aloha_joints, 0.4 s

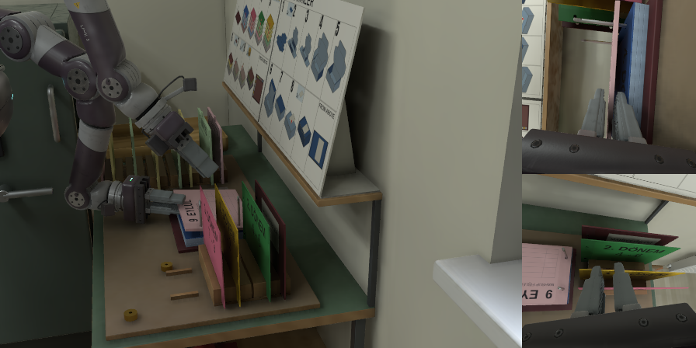R joints -3 15 53 96 27 -27 138, 517 -211 974, 64 -17 -75, 15 -93 34, 17. L joints -32 99 6 93 10 -104 89, 476 -23 822, 93 -37 -8, -5 11 -99, 16. Torso joints 788. Base. Camera 374 -1288 1391, 21 91 -37, 97 -23 -2
[-0.555, 1.735, 0.113, 1.627, 0.181, -1.817, 1.547, 0.17, -0.052, 0.269, 0.918, 1.669, 0.473, -0.465, 2.415, 0.18, 0.788, 0.000, 0.000, 0.000]

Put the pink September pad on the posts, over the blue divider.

[-0.437, 1.731, 0.176, 1.686, 0.062, -1.943, 1.514, 0.16, -0.052, 0.269, 0.918, 1.670, 0.473, -0.465, 2.415, 0.18, 0.788, 0.000, 0.000, 0.000]
